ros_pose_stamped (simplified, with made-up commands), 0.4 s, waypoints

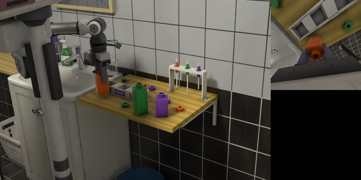R 568 -62 809, 0 0 -100, -55 -83 0, 44. Base. Camera -685 -855 1363, 82 42 -39, 43 -90 -5
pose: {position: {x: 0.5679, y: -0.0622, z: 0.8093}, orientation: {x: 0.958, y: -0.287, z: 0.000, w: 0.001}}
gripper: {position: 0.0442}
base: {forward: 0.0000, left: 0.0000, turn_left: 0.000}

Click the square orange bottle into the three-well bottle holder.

pose: {position: {x: 0.5778, y: -0.1678, z: 0.8534}, orientation: {x: 0.986, y: -0.168, z: 0.000, w: -0.001}}
gripper: {position: 0.0346}
base: {forward: -0.0001, left: 0.0000, turn_left: 0.000}
